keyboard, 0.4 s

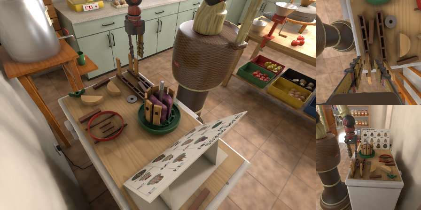R -91 483 832, 1 100 -1, -83 0 -56, 34. Base. Camera 674, 4 73 68, 100 -6 0

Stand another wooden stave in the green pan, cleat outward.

> a3 f32 w13 q5
